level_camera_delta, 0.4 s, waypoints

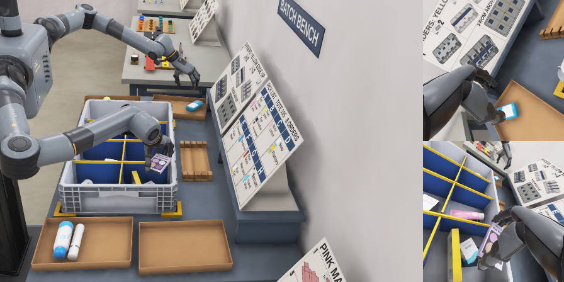R -121 818 1171, -1 100 3, 34 -2 94, 87, tips 17 -5 124, 28 98 125, 6 99 125, -17 98 121. L -46 812 1800, 13 97 19, -95 6 31, 59, tips 16 -8 123, 27 -84 125, 6 -85 125, -16 -85 121. Base. Camera 972, 5 52 85, 100 -9 0

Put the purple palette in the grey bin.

R458499639499466499485t502531502i498480501m500493501r500494501 L531573555512527493499t500500500i500499500m500501500r500500500 B500500500
